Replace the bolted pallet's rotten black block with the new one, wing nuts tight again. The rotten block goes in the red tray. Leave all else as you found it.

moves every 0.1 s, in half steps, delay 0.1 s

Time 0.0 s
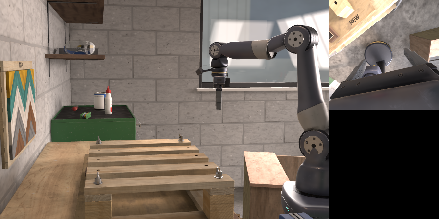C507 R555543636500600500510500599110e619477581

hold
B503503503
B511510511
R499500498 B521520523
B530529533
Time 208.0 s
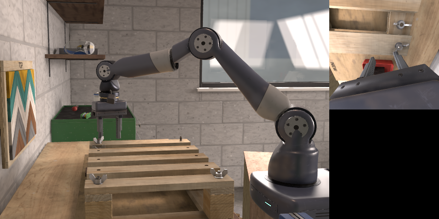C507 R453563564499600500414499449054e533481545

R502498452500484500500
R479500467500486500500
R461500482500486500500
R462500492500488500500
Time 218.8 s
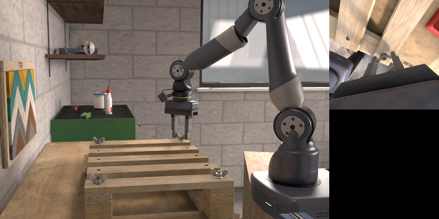C507 R514562568499600501418499558046e577455538

hold
R500500498
R495500488
R491498478
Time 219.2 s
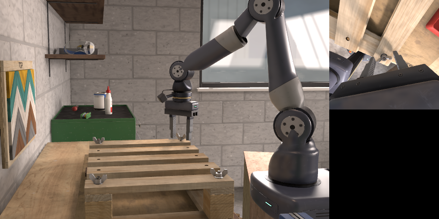C507 R514563568499600501418499558053e576455538

R499498476
R515500485500498500500
R529500515500494500500
R538500540500488502500
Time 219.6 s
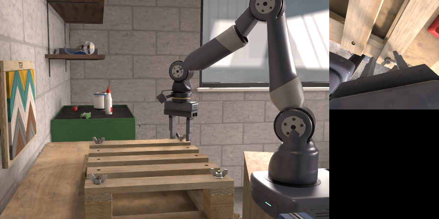C507 R514563564499600501418499557053e578454537

R546500536500486500500
R549500516500486500500
R540500490500486500500
R531500471500486500500
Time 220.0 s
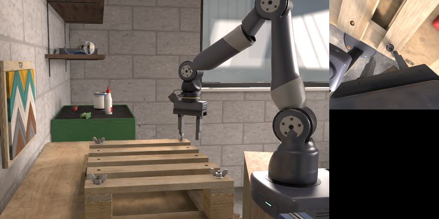C507 R522563570498600501413498549054e583453537

R508500454500486498500
R486498447500484498500
R466500463500484500500
R457500488500486500500
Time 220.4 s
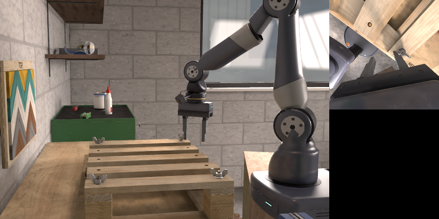C507 R525563561499600501408499539053e586452533

R461500514500486500500
R467498531500486500500
R488498553500486502500
R509500562500484502500
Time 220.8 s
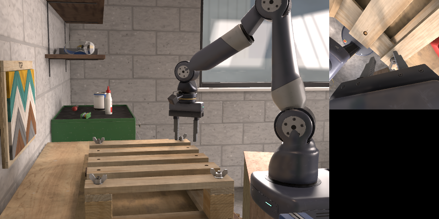C507 R517563562499600501404499529053e580454536

R528500551500484500500
R541500528500486500500
R544500502502486500500
R539498480502486500500
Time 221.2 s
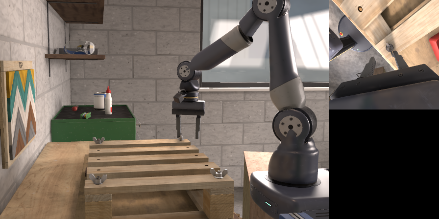C507 R521563572499600500402499518054e581454538

R522500457500486498500
R504500444500486500500
R482500453500486500500
R467498475500486500500
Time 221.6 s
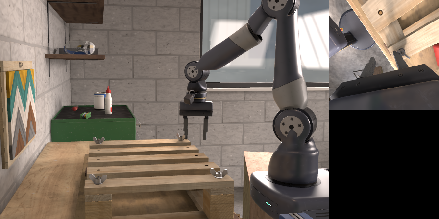C507 R526563565499600501400499507053e586452534

R458500502500486500500
R459500520500484500500
R470498545500484500500
R489498563500486500500
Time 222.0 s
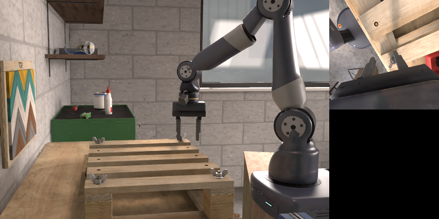C507 R519563564499600501400499496053e581454536

R510498558500486502500
R530500541500486502500
R541500516500486500500
R542500494500486500500
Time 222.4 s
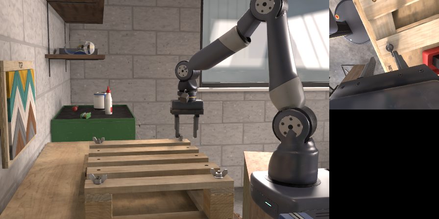C507 R520563574498600501401498485054e579454539

R535500467502486500500
R522500449502486498500
R500500450500486498500
R476500463500486500500
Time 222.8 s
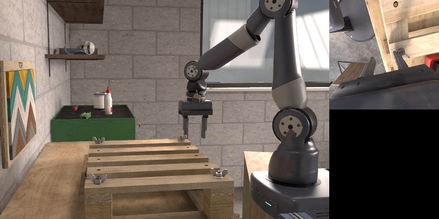C507 R526563569499600501403499475053e585453535

R461500486500484500500
R456500506498484500500
R457498534498486500500
R468498555500486500500
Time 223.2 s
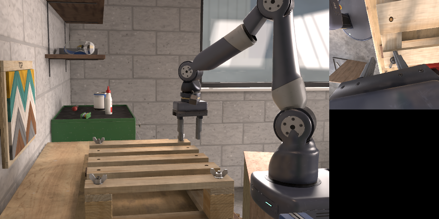C507 R520563565499600501407500464053e581453536

R490498558500486502500
R516500547500486502500
R533500527500486500500
R542500508502486500500
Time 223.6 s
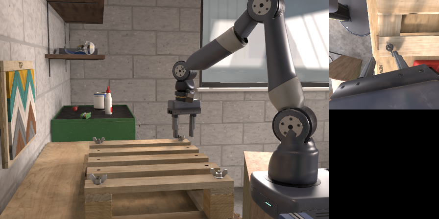C507 R517563576499600500411499454054e577455541

R543500480502486500500
R536500456500486500500
R514500451500486498500
R490498458500484500500
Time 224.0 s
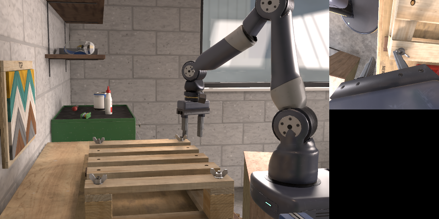C507 R526563572499600501417499445053e584453536

R469500473500484500500
R459500488500486500500
R462502494
R470504497
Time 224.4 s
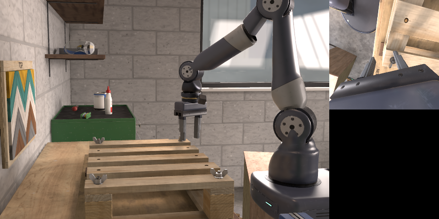C507 R520563567499600501423500437053e582453536

R476504503498510500500
R478504509498520500500
R486504509500516500500
hold
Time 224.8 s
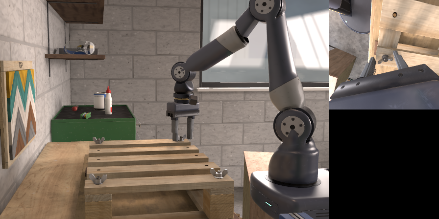C507 R515564567499600501419500441053e577455538

hold
hold
R502498500500500500475
hold
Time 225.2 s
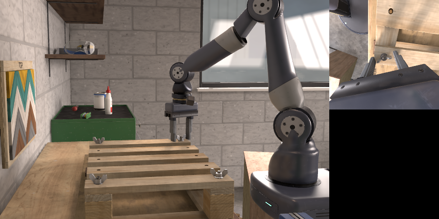C507 R514564568499600501417500444052e576455538

R500500500
hold
hold
R500500500500508500500
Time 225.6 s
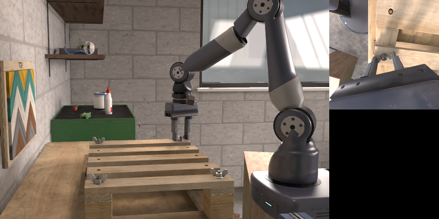C507 R514564568499600501417500444040e576455538

R500500500500540500500
R500500500500574502500
R500500500498590502500
R500500500498596502500
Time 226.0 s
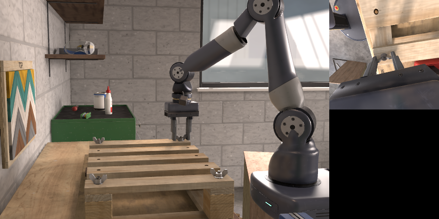C507 R514564568499600501403499478040e576455538

R500500500498596502500
R500500500500588502500
R500500500500558502500
hold
